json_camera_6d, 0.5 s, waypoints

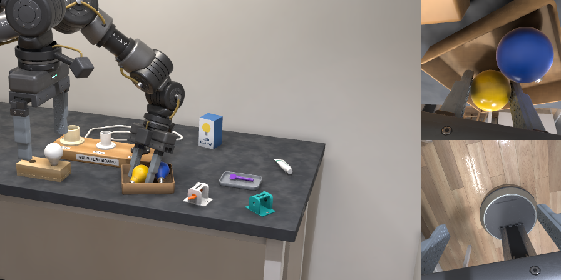R -268 -2 1126, -3 93 37, -27 34 -90, 110. L -168 88 1710, -28 96 1, 81 24 -53, 44. Camera 1541, 3 -93 -37
{"right": {"position": [-0.268, -0.002, 1.126], "rotation": [0.963, 0.128, -0.237, -0.267, 0.345, -0.900], "gripper": 0.110}, "left": {"position": [-0.168, 0.088, 1.710], "rotation": [0.510, 0.140, 0.849, 0.813, 0.243, -0.529], "gripper": 0.044}}

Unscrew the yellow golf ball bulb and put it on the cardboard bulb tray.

{"right": {"position": [-0.268, -0.003, 1.126], "rotation": [0.963, 0.128, -0.237, -0.267, 0.345, -0.900], "gripper": 0.110}, "left": {"position": [-0.167, 0.091, 1.713], "rotation": [0.511, 0.136, 0.849, 0.814, 0.241, -0.529], "gripper": 0.039}}
